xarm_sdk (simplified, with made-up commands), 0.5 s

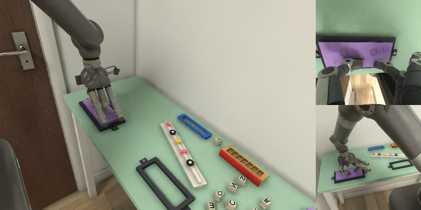R 452 320 38, 0 -13 -99, -3 -99 13, 26, tips 0 -26 158, 30 121 160, 0 24 160, -30 120 161. Camera 206 -307 509, 55 62 -56, 78 -62 7
arm.set_servo_cartesian([451.7, 319.6, 37.7, 172.3, -0.1, -1.9])
arm.set_gripper_position(147)
arm.move_thumb(0.0, -26.1, 157.9)
arm.move_index(30.3, 120.9, 160.4)
arm.move_middle(0.0, 23.5, 160.4)
arm.move_ring(-30.3, 120.4, 160.8)

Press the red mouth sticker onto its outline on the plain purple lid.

arm.set_servo_cartesian([452.2, 319.0, 37.4, 172.0, 0.0, -1.8])
arm.set_gripper_position(146)
arm.move_thumb(0.0, -26.0, 157.9)
arm.move_index(30.3, 123.9, 157.4)
arm.move_middle(0.0, 22.8, 160.3)
arm.move_ring(-30.3, 124.3, 157.0)
